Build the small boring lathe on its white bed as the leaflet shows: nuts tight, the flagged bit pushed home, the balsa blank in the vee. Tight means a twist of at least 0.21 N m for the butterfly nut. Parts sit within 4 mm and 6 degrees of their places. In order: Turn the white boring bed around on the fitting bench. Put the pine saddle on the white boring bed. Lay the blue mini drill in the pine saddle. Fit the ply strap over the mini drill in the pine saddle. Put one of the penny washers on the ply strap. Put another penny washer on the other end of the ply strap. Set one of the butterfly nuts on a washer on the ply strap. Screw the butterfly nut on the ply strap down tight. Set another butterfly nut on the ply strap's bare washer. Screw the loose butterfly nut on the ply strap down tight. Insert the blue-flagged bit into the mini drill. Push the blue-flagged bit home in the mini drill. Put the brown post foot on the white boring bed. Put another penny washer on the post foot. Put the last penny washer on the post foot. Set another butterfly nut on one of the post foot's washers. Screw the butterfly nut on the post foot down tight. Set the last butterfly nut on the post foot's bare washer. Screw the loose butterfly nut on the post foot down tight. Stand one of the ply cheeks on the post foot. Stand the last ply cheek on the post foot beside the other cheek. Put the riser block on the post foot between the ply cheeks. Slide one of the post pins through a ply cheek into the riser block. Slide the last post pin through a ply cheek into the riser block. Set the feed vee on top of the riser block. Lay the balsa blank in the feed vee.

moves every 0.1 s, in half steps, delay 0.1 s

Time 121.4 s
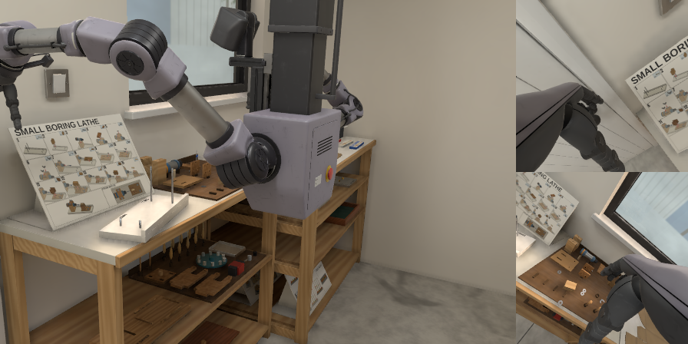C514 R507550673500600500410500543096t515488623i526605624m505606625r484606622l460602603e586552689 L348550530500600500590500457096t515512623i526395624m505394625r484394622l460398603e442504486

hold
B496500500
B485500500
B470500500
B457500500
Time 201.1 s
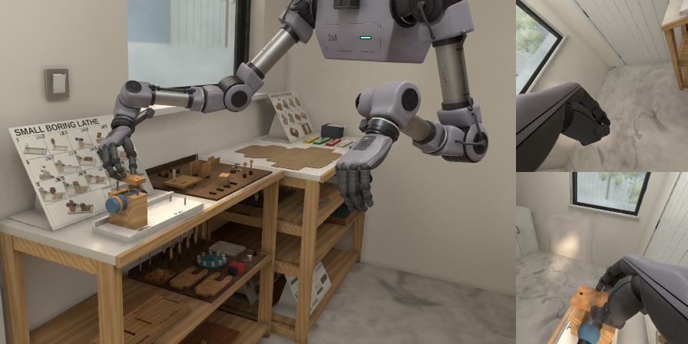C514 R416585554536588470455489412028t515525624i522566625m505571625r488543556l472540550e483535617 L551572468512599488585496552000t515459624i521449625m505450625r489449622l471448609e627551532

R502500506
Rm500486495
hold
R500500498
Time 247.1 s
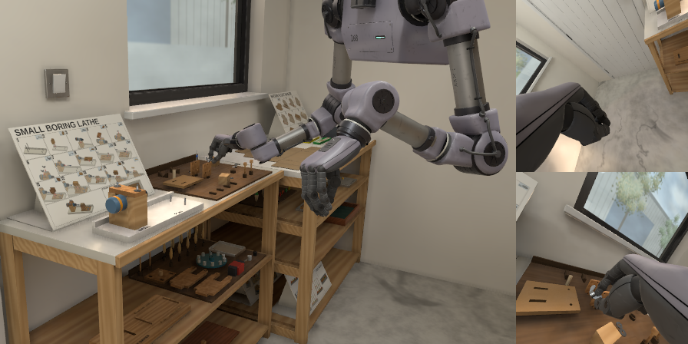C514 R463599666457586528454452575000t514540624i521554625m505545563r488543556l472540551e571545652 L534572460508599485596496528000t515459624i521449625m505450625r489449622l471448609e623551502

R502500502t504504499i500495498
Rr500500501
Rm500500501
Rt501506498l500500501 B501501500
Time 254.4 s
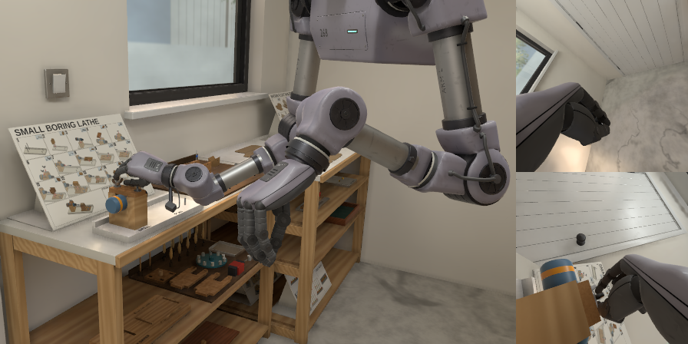C514 R412590558431543558432433468005t515532624i522561625m505544568r488541561l473539555e530554570 L507572406508599486596496528000t515459624i521449625m505450625r489449622l471448609e596551448

R511464487497524484500m500500505r500499503l500499503
R499464492494546466500i500501500l500499503
R490468495489554447500r500500502
R488472497481542427500r500500501
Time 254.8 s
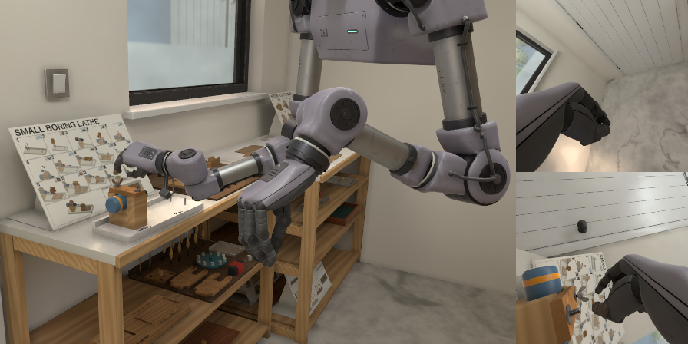C514 R414584557454555569417446488005t515532624i522561625m505544574r489540565l473538559e532555560 L507573406508599485596496528000t515459624i521449625m505450625r489449622l471448609e596551448

R492480501475518419500
R488488501467488420500
R484496501461464426500
R482500503458450435500
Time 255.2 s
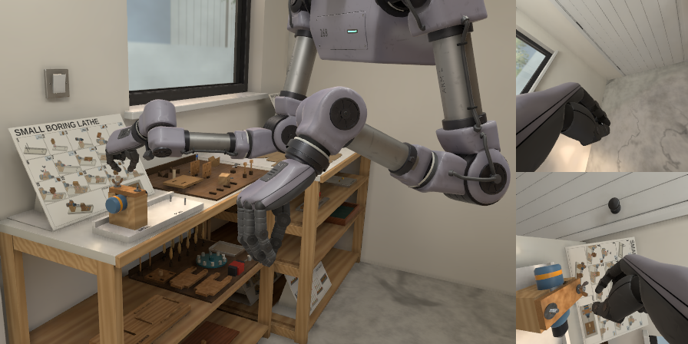C514 R413582557495582558400496497006t515532624i522562625m505544574r489540566l473538559e519553547 L506572406508599485596496528000t515459624i521449625m505450625r489449622l471448609e596551448

R482500503458440445500
R484500503457432459500
R488502505454426471500
R491502509453420483500
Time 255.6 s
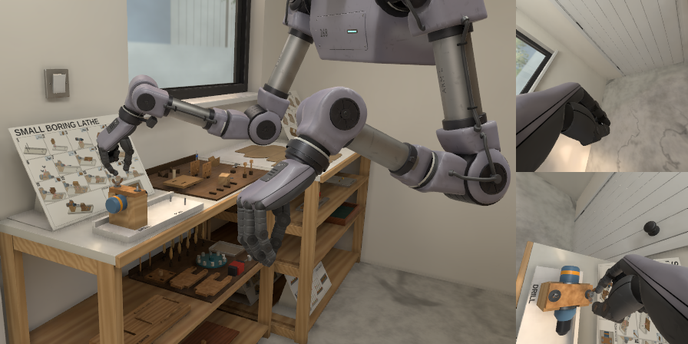C514 R410583556507594533416523451006t515532624i522562625m505544574r489540566l473538559e504550563 L507572406508599486596496528000t515459624i521449625m505450625r489449622l471448609e596551448

R493502510454422495500
R493504510454426501500
R495510508460440503500
R494524506476466502500
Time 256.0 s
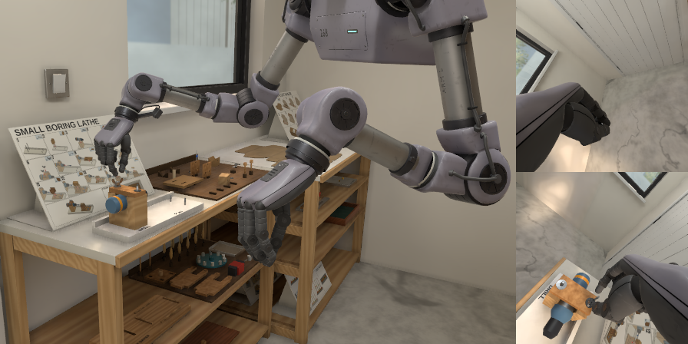C514 R409583557500600505457504410006t515532624i522562625m505544574r489540566l473538559e497542587 L507572406508599486596496528000t515459624i521449625m505450625r489449622l471448609e596551448

R498534504490508501500
R502532502498558500500
R504520504500592500500
R504510502500606500500
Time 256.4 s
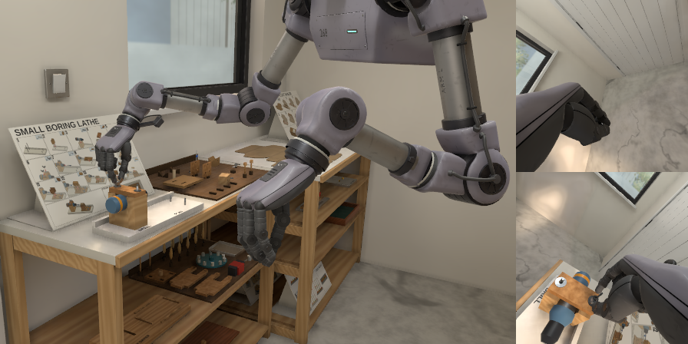C514 R408589557499600498442498418006t515532624i522562625m505544574r489540566l473538559e498541591 L506572406508599486596496528000t515459624i521449625m505450625r489449622l471448609e596551448

R502504500500610500500
R504502500500612502500
R504500500502610502500t502500500
R504500500502612502500
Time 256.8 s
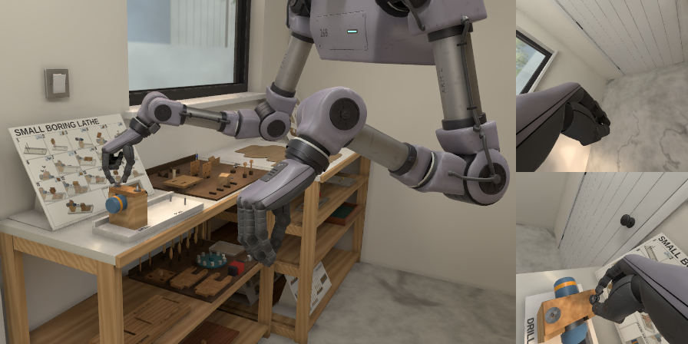C514 R409590557498600498402498482006t514532624i522562625m505544574r489540566l473538559e512549581 L507572406508599485596496528000t515459624i521449625m505450625r489449622l471448609e596551448

R502500500502612502500
R502500498504608500500i500499501
R502500498504612500500t501500500
R502500498504612500500i500498500
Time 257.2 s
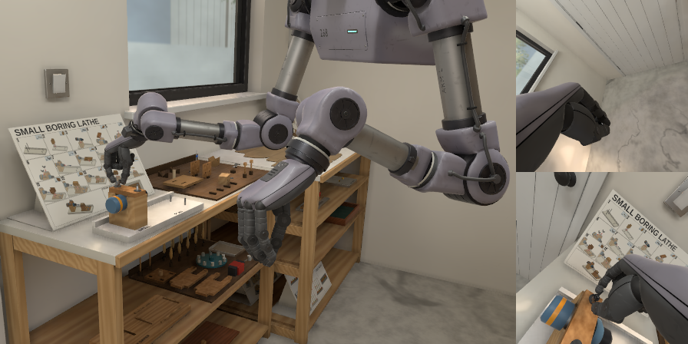C514 R409590557498600499418499557007t515531625i522562626m505544574r489540566l473538559e512552560 L507572406508599485596496528000t515459624i521449625m505450625r489449622l471448609e596551448

R502500498504608500500
R500500496504612500500
R500496498504578500500
R500488500502492500500t500500499
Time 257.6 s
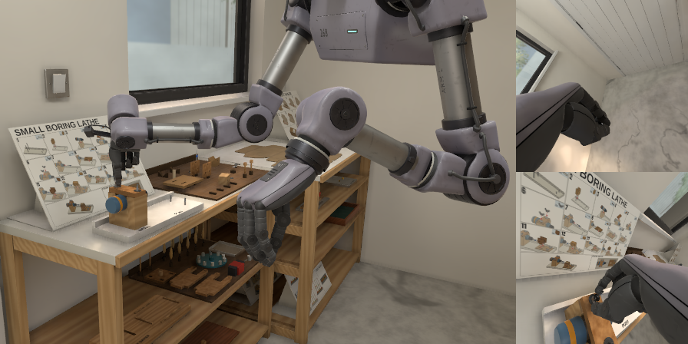C514 R409590556499600502481498598006t516531625i522561626m505544574r489540566l473538559e498546546 L506572406508599485596496528000t515459624i521449625m505450625r489449622l471448609e596551448

R502484504500416500500
R502482506500384500500
R498482506500378500500i500501500
R496484504500376502500t499500501
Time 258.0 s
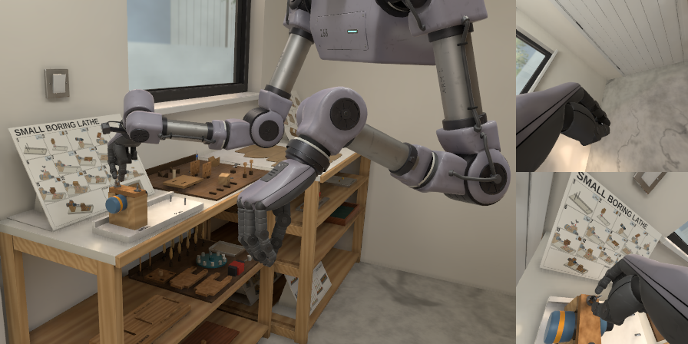C514 R410587557499600501431499572006t516531624i522560626m505544574r489540566l473538559e505550551 L507572406508599486596496528000t515459624i521449625m505450625r489449622l471448609e596551448

R496490504500380502500
R496494502498378502500
R496496500498380502500
R496496500498376502500
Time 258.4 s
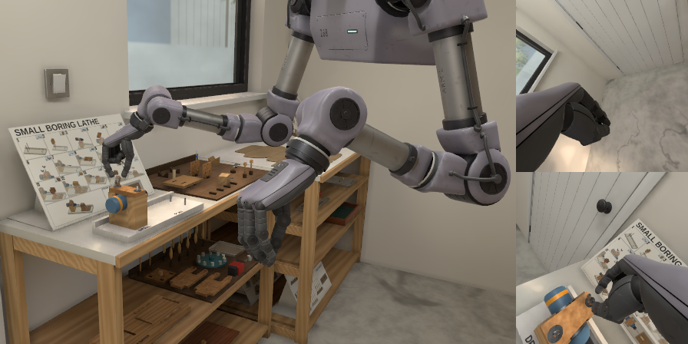C514 R409585557499600500400499506007t515531625i522561626m505544574r489540566l473538559e513552571 L507572406508599486596496528000t515459624i521449625m505450625r489449622l471448609e596551448

R496496500496378500500
R496496498496380498500
R496498498496380500500
R496496498496380500500
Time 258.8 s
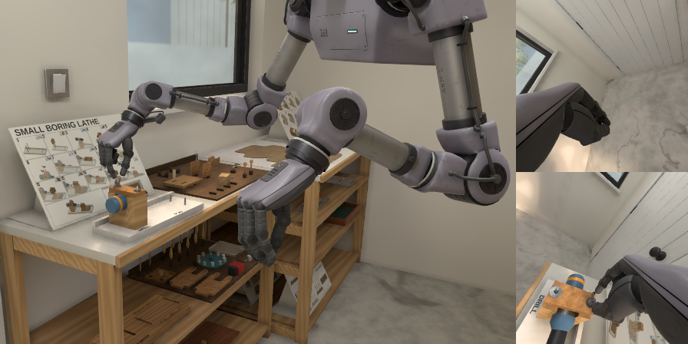C514 R408585557500600499441499419007t515531625i522561626m505544574r489540566l473538559e503543591 L507573406508599486596496528000t515459624i521449625m505450625r489449622l471448609e596551448

R496496498498378498500
R498496496498376498500
R500502494498398498500
R502514496498440498500
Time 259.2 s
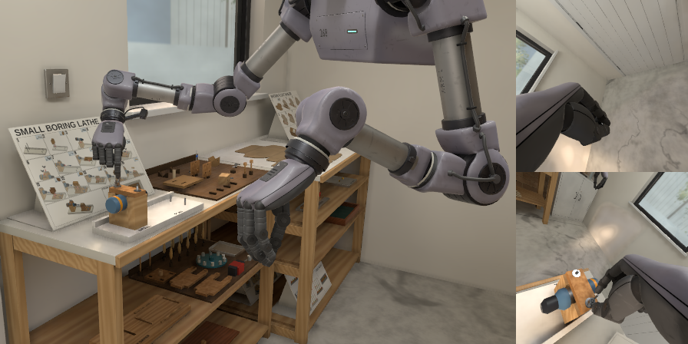C514 R408585557500600498522498403007t515531625i522561626m505544574r489540566l473538559e481534583 L506572406508599485596496528000t515459624i521449625m505450625r489449622l471448609e596551448

R502522498
R502516502
hold
hold
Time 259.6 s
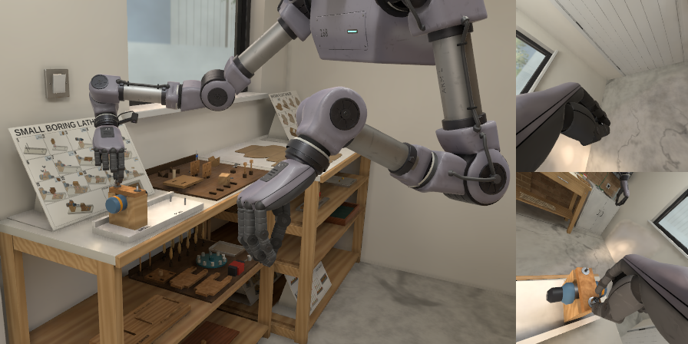C514 R408588556502600497538497407007t515531625i522561626m505544574r489540566l473538559e474529575 L507572406508599485596496528000t515459624i521449625m505450625r489449622l471448609e596551448

hold
R498506502502548500500
R498512504502596500500
R507512508500620500500
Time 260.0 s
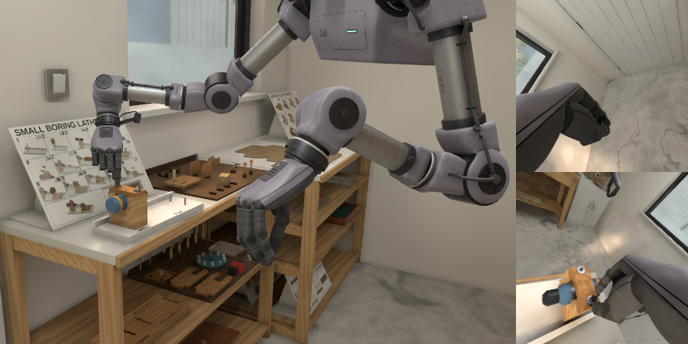C514 R408589556501600499517499401007t515531625i522562626m505544574r489540566l473538559e476531577 L506572406508599486596496528000t515459624i521449625m505450625r489449622l471448609e596551448

R504502502498624502500t501500500
R504500500498622502500
R504500502498620502500
R502500500498620502500t502501499
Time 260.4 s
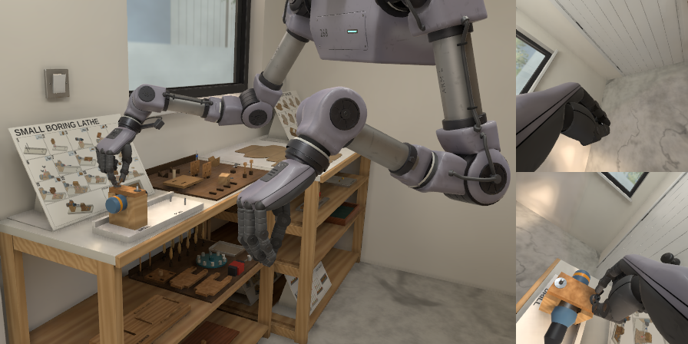C514 R408590557500600499435499424007t514531625i522562626m505544574r489540566l473538559e500542590 L507572406508599486596496528000t515459624i521449625m505450625r489449622l471448609e596551448

R504500500500620504500i500499499
R504500500502624502500
R504498500502622502500
R502498498502622502500t501503499i500496499
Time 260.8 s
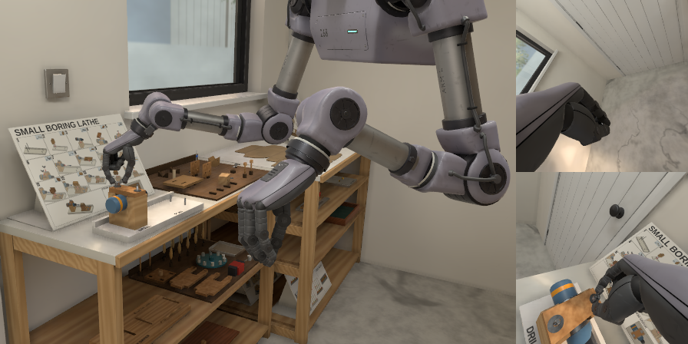C514 R409590557499600498400499500007t515531624i522562625m505544574r489540566l473538559e513551576 L507572406508599485596496528000t515459624i521449625m505450625r489449622l471448609e596551448

R502500498504622502500t500508498i499491497m500500498r500500498l500500498
R500500498504620500500t501514496i499485495m500500497r500500497
R502498496504620500500t501516495i498483494m500500497l500500497
R502498496504620500500t501510497i499488496m500500497r500500497
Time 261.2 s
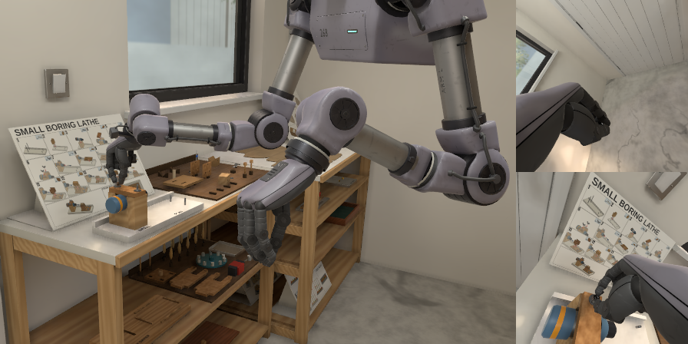C514 R409590557498600500437499577000t515537622i521557624m505544572r489540564l473538558e508551554 L507572406508599485596496528000t515459624i521449625m505450625r489449622l471448609e596551448

R502498496502604498500t501502500i499495499m500500497r500500497l500500498
R502494498502526498500m500500497l500500498
R502486500502438498500t502497501i500499500m500500497r500500497l500500498
R504484504500390500500t501496501i500502500m500500497l500501498
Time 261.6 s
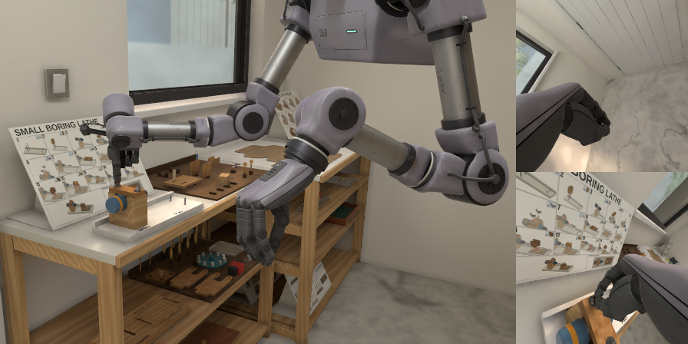C514 R409589557499600502473498596000t515541622i521553623m505544568r489540560l473538555e496545545 L506572406508599485596496528000t515459624i521449625m505450625r489449622l471448609e596551448

R498482506500380500500t500491502i501509502m500500506r500500506l500500505
R496484504500380502500t500492502m500500506r500499506l500499505
R496488502500380502500t500494502m500500506r500500506
R498492502498378502500m500500503
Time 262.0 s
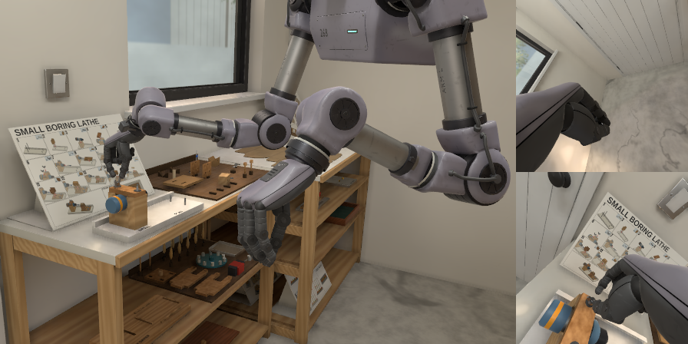C514 R409586557498600501409498542004t515533624i522561625m505544572r489539565l473538559e511552558 L507572406508599486596496528000t515459624i521449625m505450625r489449622l471448609e596551448

R496494502498380500500l500500501
R496498502498380500500
R496498500498380500500
R496498500496378500500
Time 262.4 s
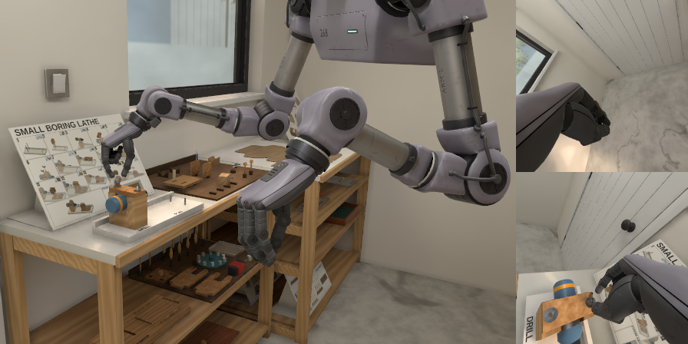C514 R409585557499600500409499458006t515531625i522562625m505544574r489540566l473537560e511549582 L507572406508599486596496528000t515459624i521449625m505450625r489449622l471448609e596551448

R496496498496378498500
R496496498496378498500
R496496498496378498500
R498496496498380498500
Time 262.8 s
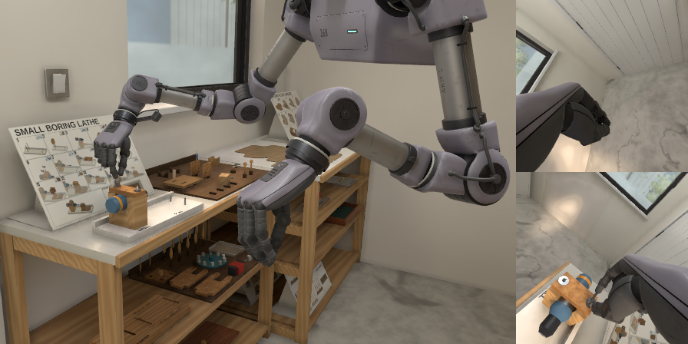C514 R408585557500600499474499403006t515531625i522562625m505544574r489540566l473537560e494539591 L507572406508599485596496528000t515459624i521449625m505450625r489449622l471448609e596551448

R500498494498388498500
R500510494498424498500
R502522498500476498500
R502524504502542498500
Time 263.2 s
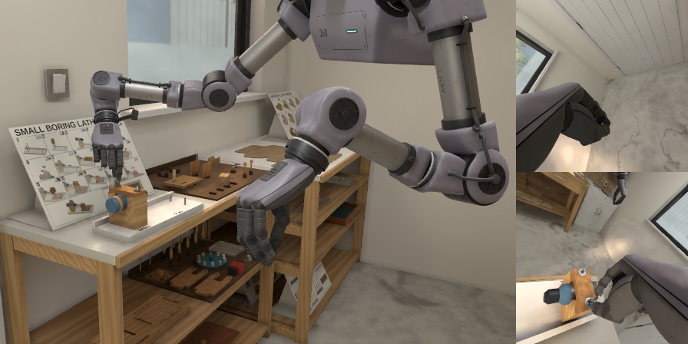C514 R408587556501600497537497407006t515531625i522562625m505544574r489540566l473537560e475530576 L506572406508599485596496528000t515459624i521449625m505450625r489449622l471448609e596551448

R500518504502592500500
R502508506500616500500
R504502502498622500500
R504500502498622502500i500499500
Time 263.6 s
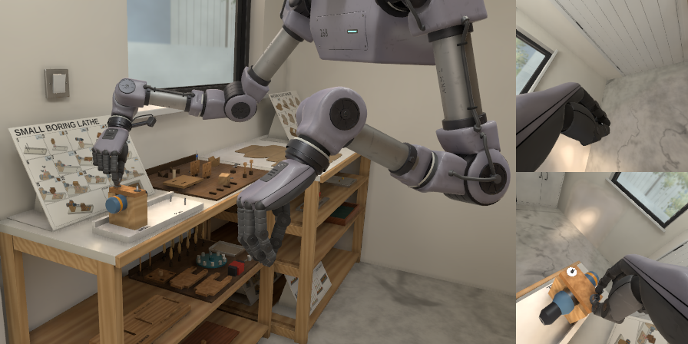C514 R408590557501600499474499404007t514531625i522562625m505544574r489540566l473537560e488537586 L507573406508599486596496528000t515459624i521449625m505450625r489449622l471448609e596551448

R504500500498622502500
R504500500498622502500
R502500500500622502500
R504500500502620502500
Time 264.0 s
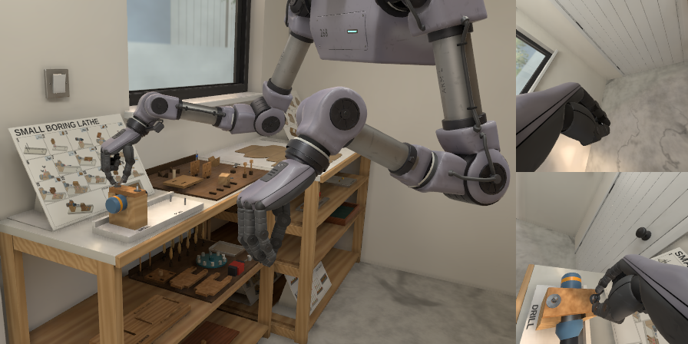C514 R409590557499600498409499459007t514531625i522562626m505544574r489540566l473537560e508547586 L507572406508599486596496528000t515459624i521449625m505450625r489449622l471448609e596551448

R502498498502620502500
R502500498502622502500t501501499i500498500
R502500498504622502500
R502498498504622500500
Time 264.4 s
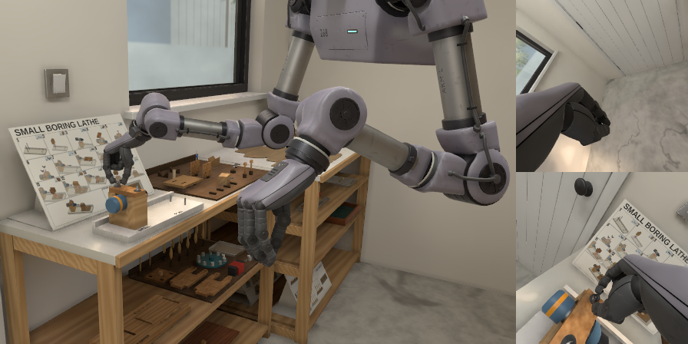C514 R409590557498600499410499543007t515531624i522562626m505544574r489540566l473537560e513552564 L507572406508599485596496528000t515459624i521449625m505450625r489449622l471448609e596551448

R502498496504622500500t501501500
R502498496502624500500
R502498498502608500500
R500490500502524498500
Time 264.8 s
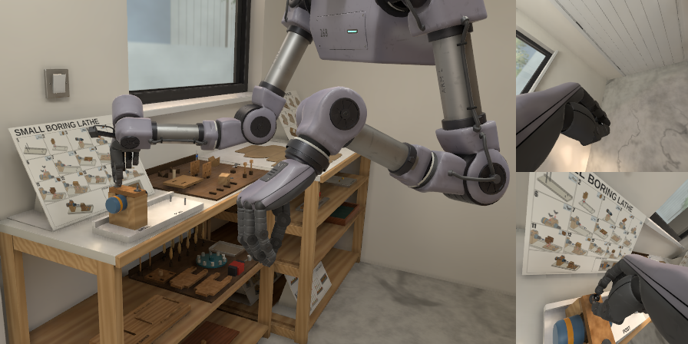C514 R410590557498600501464499593006t515532624i522561626m505544574r489540566l473537560e500547547 L507572406508599485596496528000t515459624i521449625m505450625r489449622l471448609e596551448

R500484502502438498500
R502484506502392500500i500501500
R498482506502380500500t499500500
R496484504500378502500
